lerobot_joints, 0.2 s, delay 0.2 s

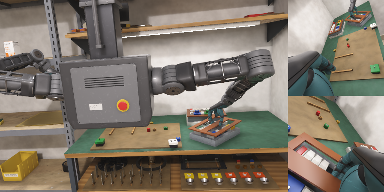R joints 45 103 -71 109 128 -39 -64, 392 -477 77, 1 -1 -100, 68 73 0, 32, tips 15 23 124, 23 70 125, 7 70 125, -10 43 56. L joints 63 117 -46 127 136 -70 -46, 321 383 329, 1 1 -100, -51 86 0, 96, tips 15 12 123, 21 -106 124, 4 -106 125, -13 -107 122. Torso joints 379. Base. Camera -924 -256 538, 97 13 -21, 12 -99 -8
{"right_j1.pos": 44.9, "right_j2.pos": 103.0, "right_j3.pos": -71.0, "right_j4.pos": 108.7, "right_j5.pos": 128.1, "right_j6.pos": -39.0, "right_j7.pos": -64.3, "right_grip.pos": 33, "right_thumb_x.pos": 15.3, "right_thumb_y.pos": 23.5, "right_thumb_z.pos": 124.3, "right_index_x.pos": 23.2, "right_index_y.pos": 70.4, "right_index_z.pos": 125.0, "right_middle_x.pos": 6.7, "right_middle_y.pos": 70.3, "right_middle_z.pos": 124.9, "right_ring_x.pos": -9.9, "right_ring_y.pos": 42.8, "right_ring_z.pos": 55.7, "left_j1.pos": 62.9, "left_j2.pos": 116.7, "left_j3.pos": -46.5, "left_j4.pos": 127.1, "left_j5.pos": 136.2, "left_j6.pos": -70.3, "left_j7.pos": -46.3, "left_grip.pos": 100, "left_thumb_x.pos": 15.0, "left_thumb_y.pos": 12.0, "left_thumb_z.pos": 123.1, "left_index_x.pos": 21.1, "left_index_y.pos": -105.7, "left_index_z.pos": 124.2, "left_middle_x.pos": 4.0, "left_middle_y.pos": -106.2, "left_middle_z.pos": 125.3, "left_ring_x.pos": -12.5, "left_ring_y.pos": -106.9, "left_ring_z.pos": 121.5, "t1.pos": 378.5, "forward.pos": 0.0, "left.pos": 0.0, "turn_left.pos": 0.0}

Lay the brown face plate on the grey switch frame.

{"right_j1.pos": 44.8, "right_j2.pos": 101.8, "right_j3.pos": -70.9, "right_j4.pos": 107.1, "right_j5.pos": 129.4, "right_j6.pos": -40.8, "right_j7.pos": -63.6, "right_grip.pos": 18, "right_thumb_x.pos": 17.3, "right_thumb_y.pos": 48.5, "right_thumb_z.pos": 117.3, "right_index_x.pos": 22.1, "right_index_y.pos": 60.1, "right_index_z.pos": 122.6, "right_middle_x.pos": 5.9, "right_middle_y.pos": 59.9, "right_middle_z.pos": 121.6, "right_ring_x.pos": -9.9, "right_ring_y.pos": 42.3, "right_ring_z.pos": 56.2, "left_j1.pos": 62.9, "left_j2.pos": 116.6, "left_j3.pos": -46.5, "left_j4.pos": 127.0, "left_j5.pos": 136.2, "left_j6.pos": -70.3, "left_j7.pos": -46.3, "left_grip.pos": 100, "left_thumb_x.pos": 15.0, "left_thumb_y.pos": 11.9, "left_thumb_z.pos": 123.1, "left_index_x.pos": 21.1, "left_index_y.pos": -105.6, "left_index_z.pos": 124.2, "left_middle_x.pos": 4.0, "left_middle_y.pos": -106.2, "left_middle_z.pos": 125.3, "left_ring_x.pos": -12.6, "left_ring_y.pos": -106.9, "left_ring_z.pos": 121.5, "t1.pos": 378.5, "forward.pos": 0.0, "left.pos": -0.1, "turn_left.pos": 0.0}
